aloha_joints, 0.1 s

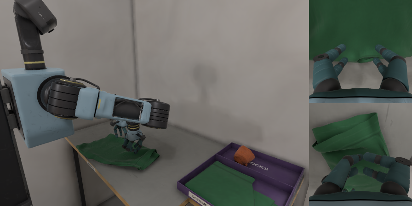R joints 71 25 -98 96 -109 76 78, 422 -54 63, 0 0 -100, -100 7 0, 0, tips 1 0 133, 19 13 105, -19 13 105, -19 -13 105. L joints 44 28 -58 89 50 -96 -35, 476 141 66, -2 3 -100, -12 99 3, 65, tips 18 40 131, 19 -40 131, -19 -40 131, -19 41 131. Torso joints 767. Base. Camera -84 -747 574, 66 70 -27, 72 -69 -3
[0.765, 0.492, -1.008, 1.555, 0.868, -1.676, -0.616, 0.58, 0.018, 0.040, 0.131, 0.019, -0.040, 0.131, -0.019, -0.040, 0.131, -0.019, 0.041, 0.131, 1.241, 0.444, -1.718, 1.677, -1.910, 1.325, 1.370, 0.00, 0.001, 0.000, 0.133, 0.019, 0.013, 0.105, -0.019, 0.013, 0.105, -0.019, -0.013, 0.105, 0.767, 0.000, 0.000, 0.000]

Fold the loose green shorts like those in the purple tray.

[0.780, 0.446, -1.035, 1.441, 0.863, -1.584, -0.768, 0.58, 0.018, 0.040, 0.131, 0.019, -0.041, 0.131, -0.019, -0.040, 0.131, -0.019, 0.041, 0.131, 1.241, 0.444, -1.718, 1.679, -1.910, 1.325, 1.371, 0.00, 0.001, 0.000, 0.132, 0.019, 0.013, 0.105, -0.019, 0.013, 0.106, -0.019, -0.012, 0.105, 0.767, 0.000, 0.000, 0.000]
